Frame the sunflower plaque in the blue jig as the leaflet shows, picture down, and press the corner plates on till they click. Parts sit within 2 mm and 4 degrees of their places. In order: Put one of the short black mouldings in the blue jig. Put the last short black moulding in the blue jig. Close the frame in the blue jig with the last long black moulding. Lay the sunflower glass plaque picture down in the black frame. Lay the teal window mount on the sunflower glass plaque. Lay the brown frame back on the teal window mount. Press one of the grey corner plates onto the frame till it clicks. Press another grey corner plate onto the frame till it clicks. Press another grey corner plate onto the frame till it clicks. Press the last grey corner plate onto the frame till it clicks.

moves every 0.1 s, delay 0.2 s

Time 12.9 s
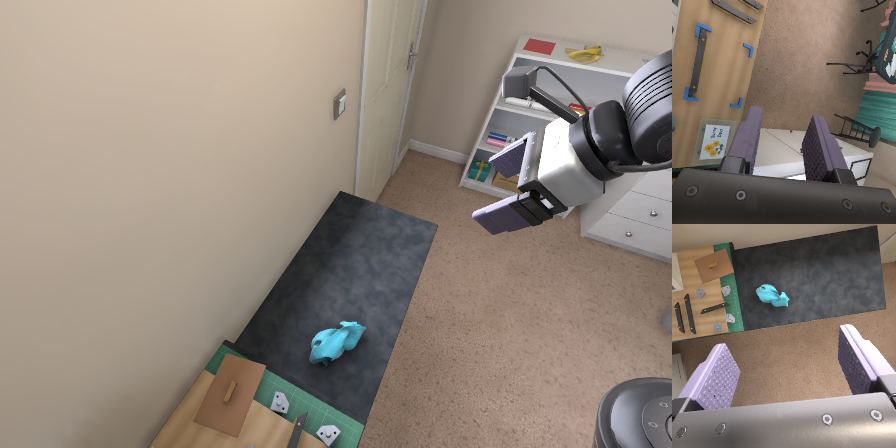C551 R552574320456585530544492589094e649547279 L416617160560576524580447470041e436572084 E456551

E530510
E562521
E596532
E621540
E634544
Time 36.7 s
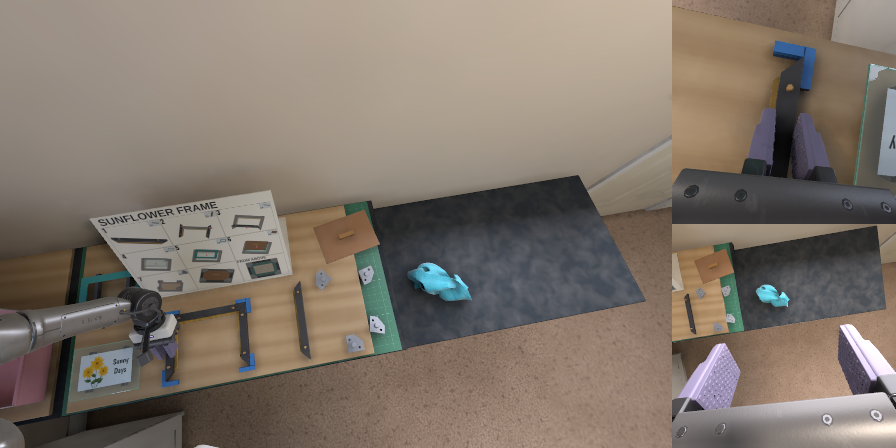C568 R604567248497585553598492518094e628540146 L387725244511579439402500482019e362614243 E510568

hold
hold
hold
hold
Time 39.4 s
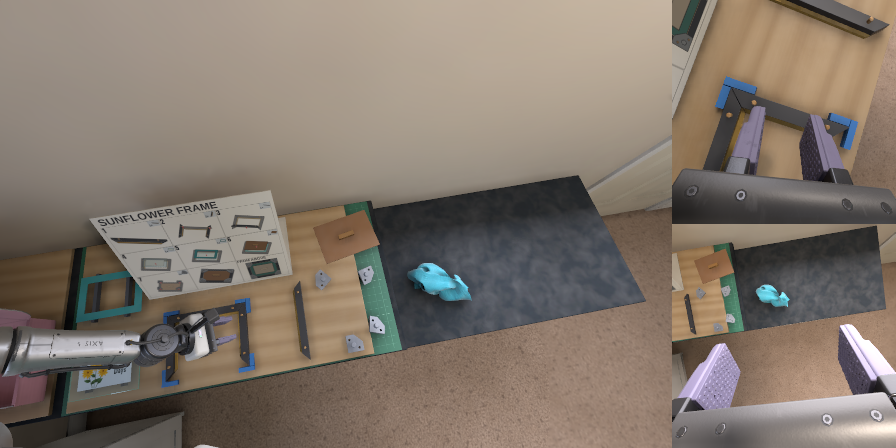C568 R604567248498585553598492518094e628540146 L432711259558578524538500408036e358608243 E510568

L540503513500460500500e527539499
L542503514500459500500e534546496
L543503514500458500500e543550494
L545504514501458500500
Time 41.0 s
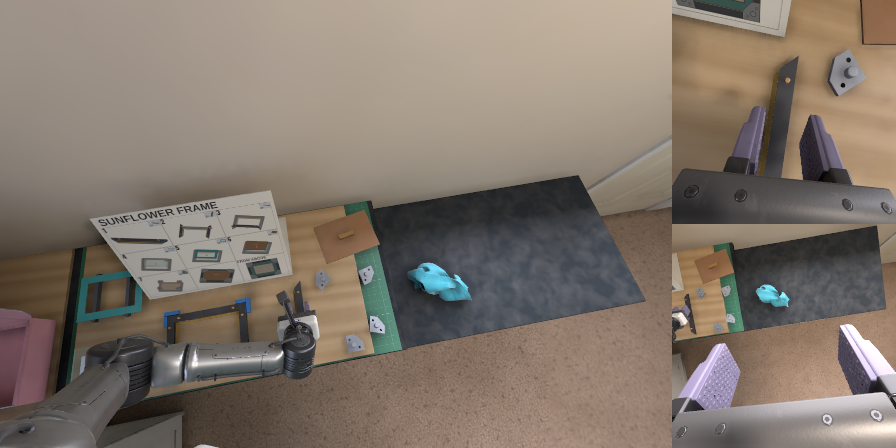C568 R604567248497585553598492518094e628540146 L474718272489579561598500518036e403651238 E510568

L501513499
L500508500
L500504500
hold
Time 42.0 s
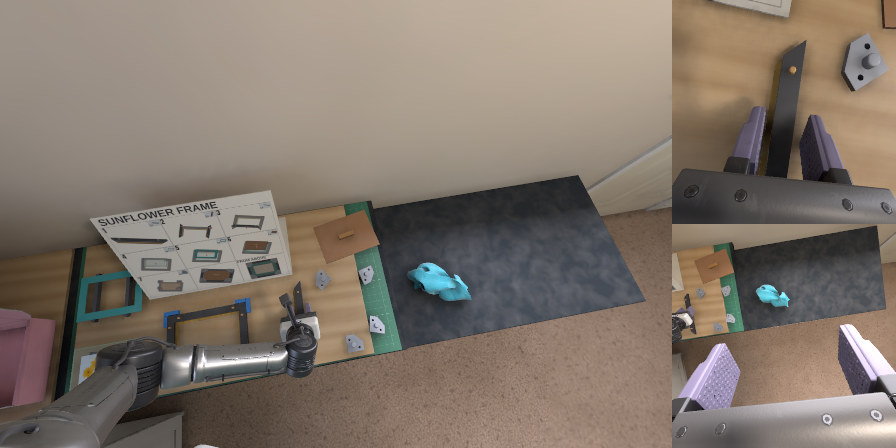C568 R604567248497585553598492518094e628540146 L474726272489579561598500518035e407652237 E510568

hold
hold
hold
L500490500
L499481499
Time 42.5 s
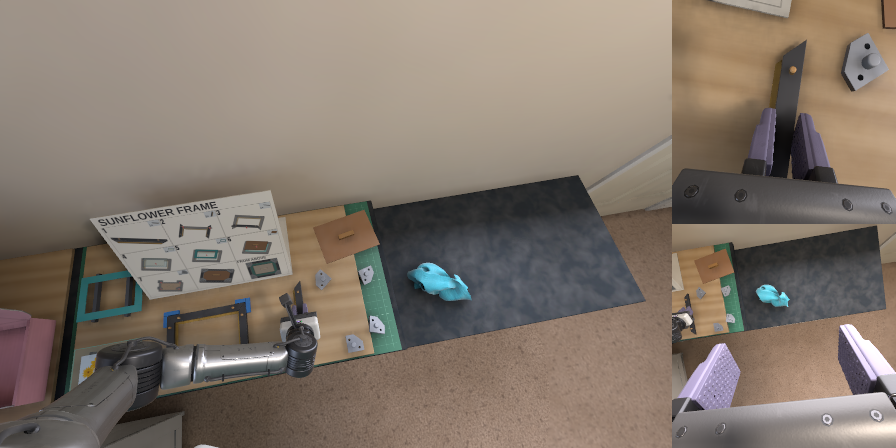C568 R604567248497585553598492518094e628540146 L474726272489579561598500518019e407652237 E510568

L495478497500502500500
L491480493500505501500
L484483485500510500500
L475487478500516500500
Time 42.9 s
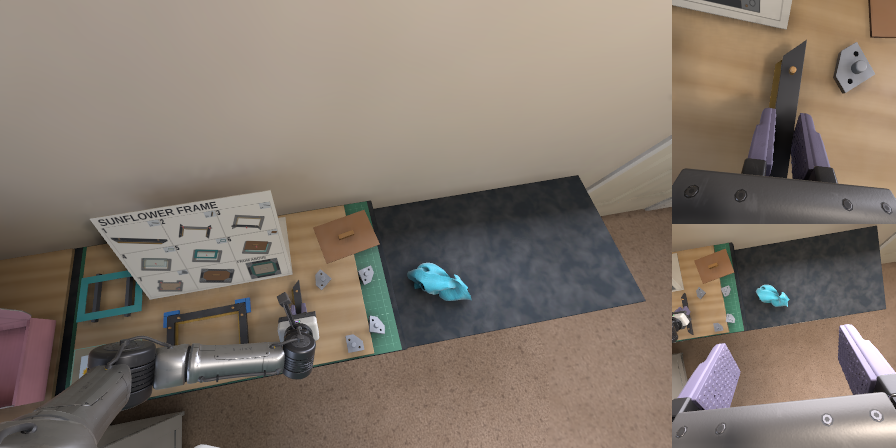C568 R604567248497585553598492518094e628540146 L474719271490579561599500516019e403651237 E510568

L464491471500523500500
L458494467500529500500
L454496465500534500500e446457503
L452498465500538500500e450452504
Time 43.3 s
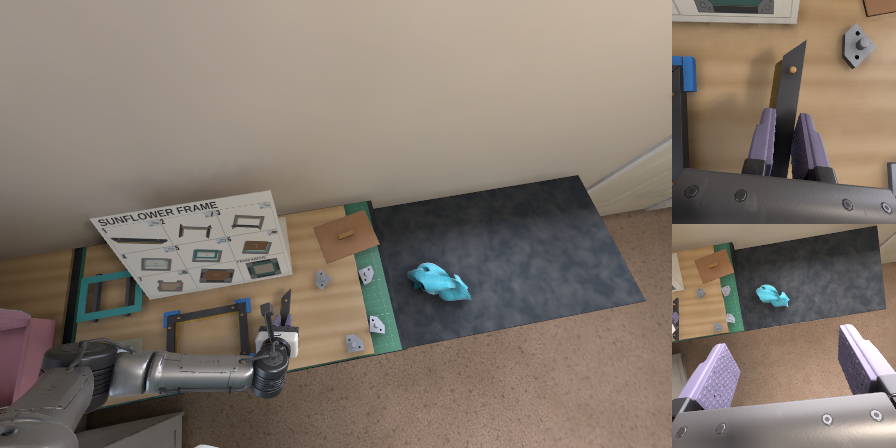C568 R604567248497585553598492518094e628540146 L463713262504579561600500493019e387643236 E510568

L452500468500540500500e457451503
L454502470500541499500
L457503474500541499500
L460504477500538500500
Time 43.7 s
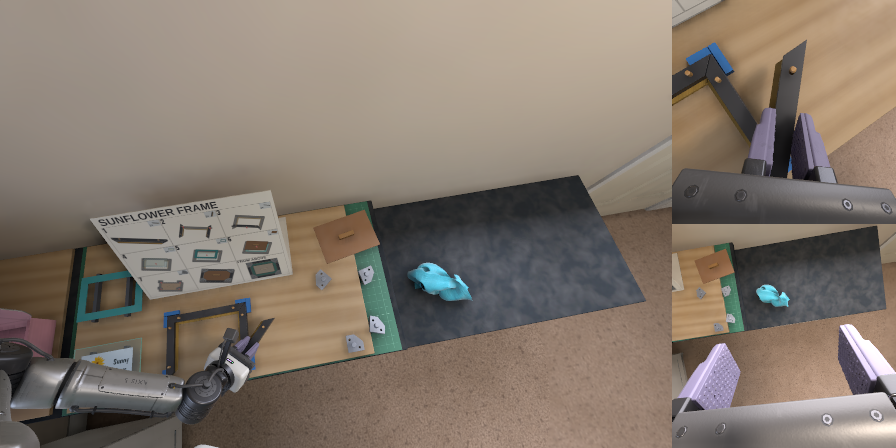C568 R604567248497585553598492518094e628540146 L443712247536579550581501441019e365623237 E510568

L467506482500533500500
L474509486499527500500
L482513491499518501500
L489516496500511501500
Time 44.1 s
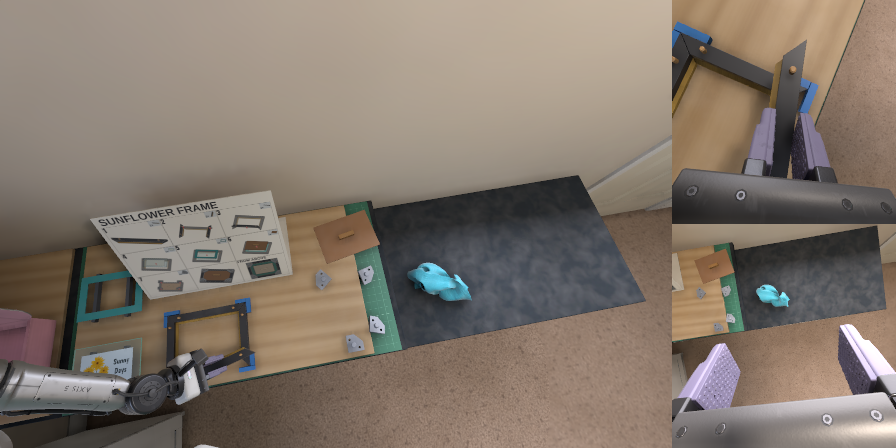C568 R604567248497585553598492518094e628540146 L425714237558578523536500407019e356609237 E510568

L496515498
L499512500
L500506500500501500500
hold
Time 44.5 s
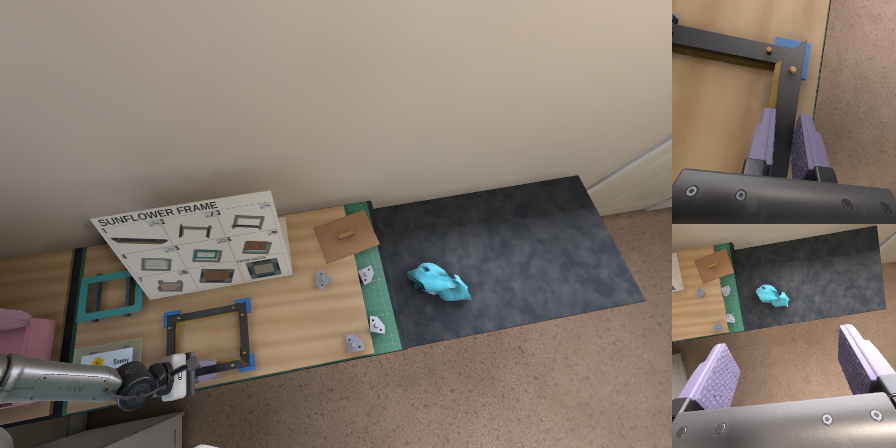C568 R604567248497585553598492518094e628540146 L420720234561579511518500402019e357610238 E510568

hold
hold
L501501500
L500503500
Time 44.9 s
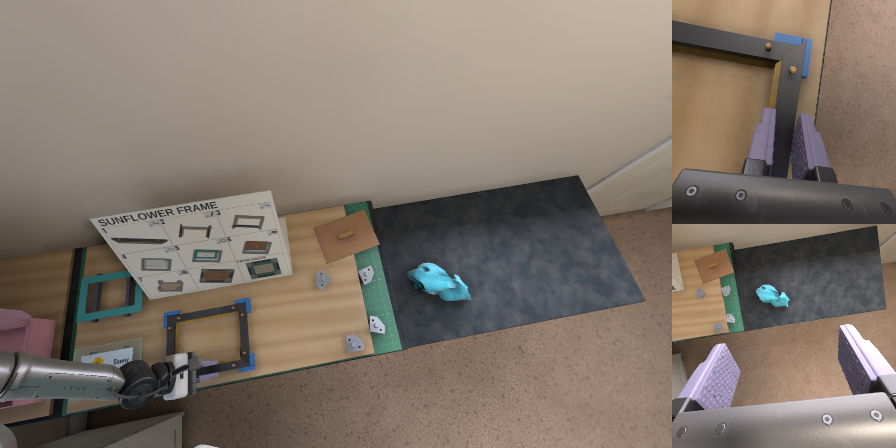C568 R604567248497585553598492518094e628540146 L420721234561579510517500401019e358611239 E510568

L500504500
L500504501
L500504501
L500505501
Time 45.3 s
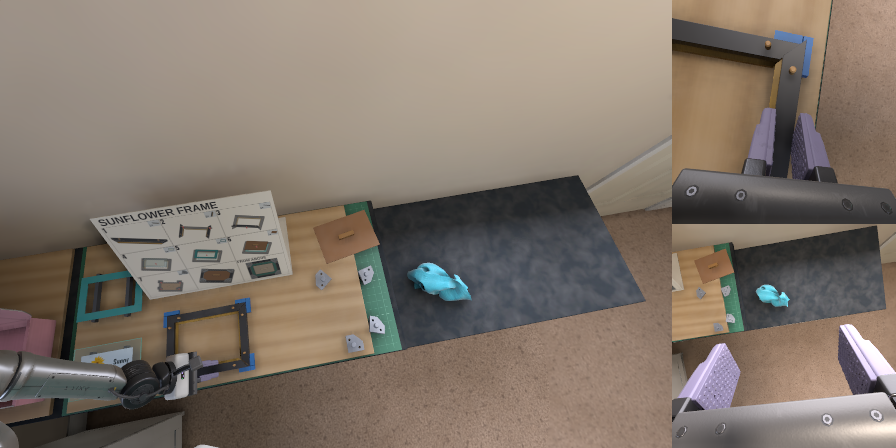C568 R604567248497585553598492518094e628540146 L420723234561579511517500402019e359612239 E510568

L500506501
L500506501
L500504500500500500513
hold
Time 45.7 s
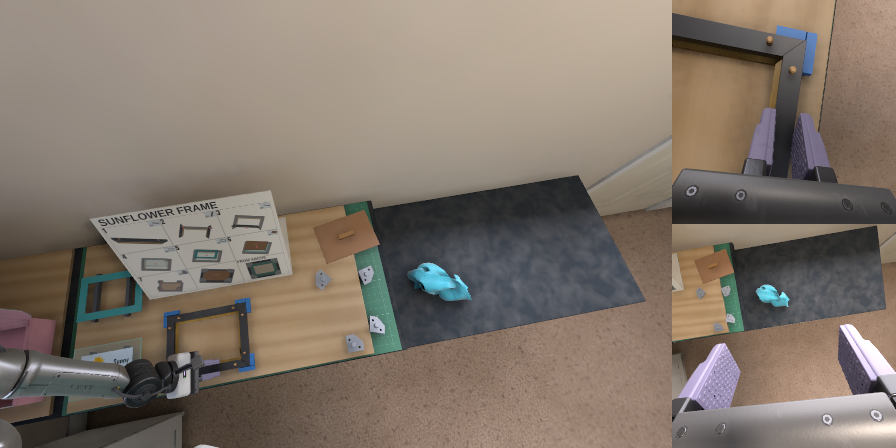C568 R604567248497585553598492518094e628540146 L420725235561579510517500402019e360614240 E510568

hold
hold
hold
hold
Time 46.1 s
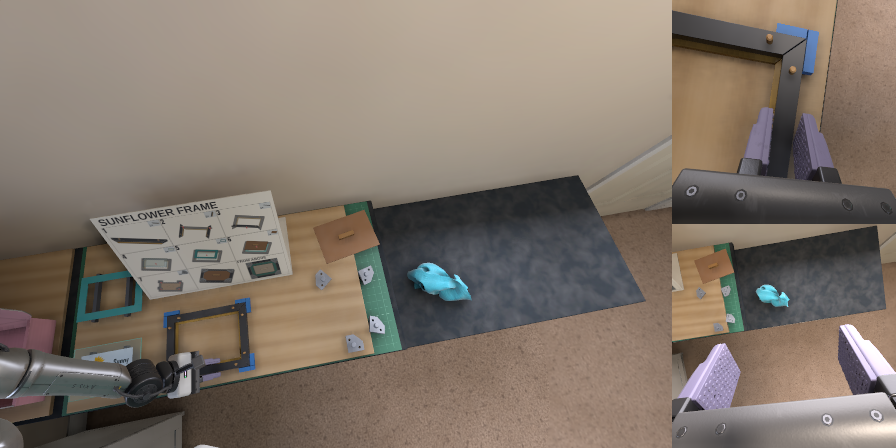C568 R604567248497585553598492518094e628540146 L420726235561579511517500402027e361615240 E510568

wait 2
L500490500
L499480500501499500524
L495475499503499499500
L490475497505499498500
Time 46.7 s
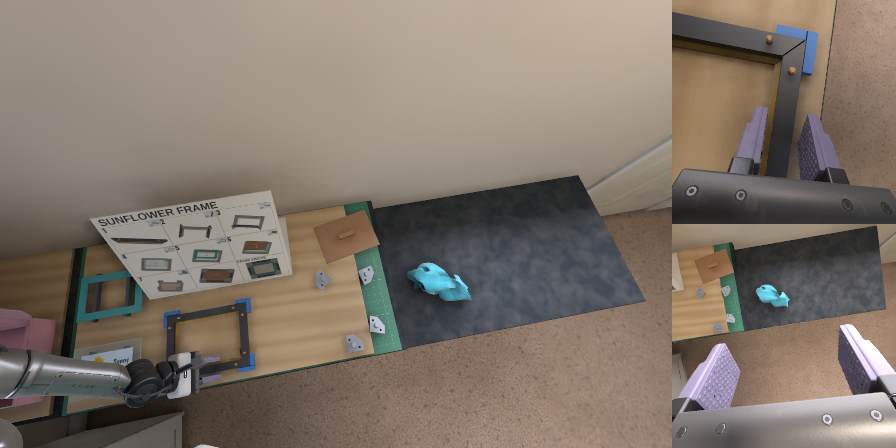C568 R604567248498585553598492518094e628540146 L420724235561579510517500402032e360613240 E510568

L480475495510497497500
L469476492516494496500
L457478488524492497500
L448481486530489501500
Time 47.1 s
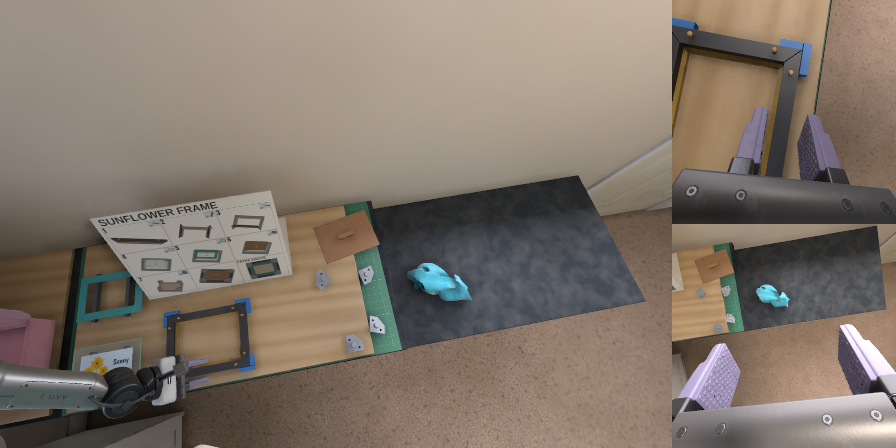C568 R604567248497585553598492518094e628540146 L415713234562576519520508402032e354604236 E510568

L442486485533486507500e499507480
L439490485534484512500
L439495485533483518500
L440500484529481523500
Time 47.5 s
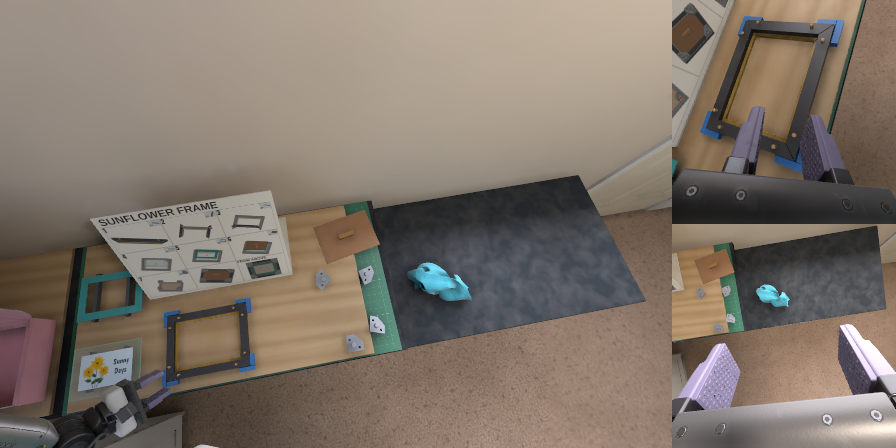C568 R604567248497585553598492518094e628540146 L393705228555561557534546418041e351601228 E510568

L442505484525480526500
L446508485520480528500
L455511487514481525500
L465514489509484521500
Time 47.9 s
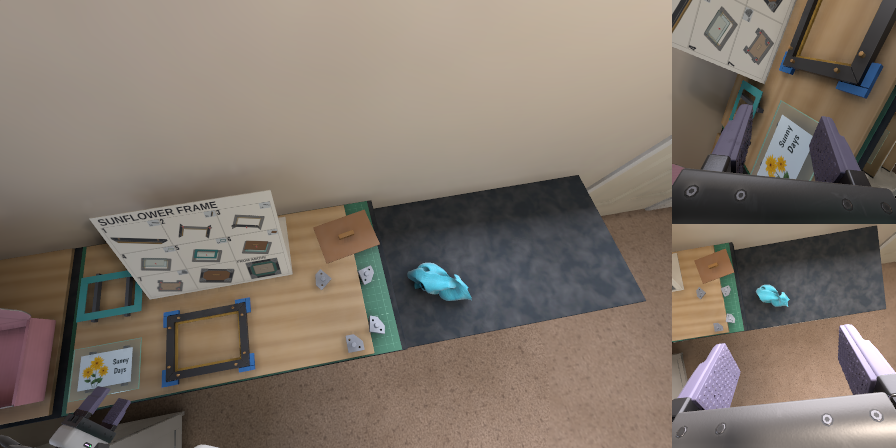C568 R604567248497585553598492518094e628540146 L367704222519540590529585456056e355612215 E510568

L476518492506488515500
L486520495503492510500
L494518498
L499514500
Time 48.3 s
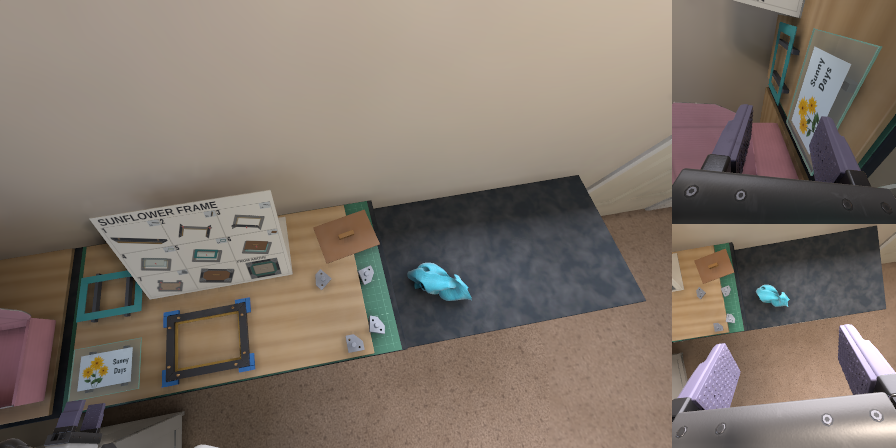C568 R604567248497585553598492518094e628540146 L351709217488525596507597475056e363623205 E510568

L500508500
hold
hold
hold
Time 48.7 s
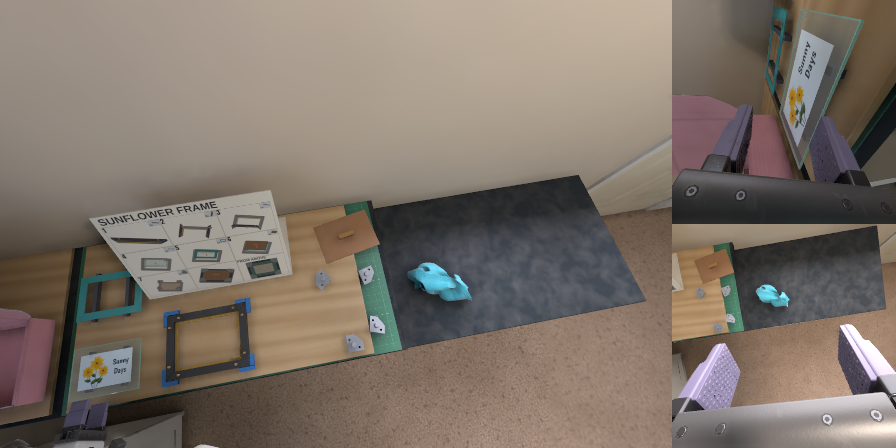C568 R604567248498585553598492518094e628540146 L350715216484524596504597476056e368628202 E510568

L500507502
L499513504
L500513507
L498508511
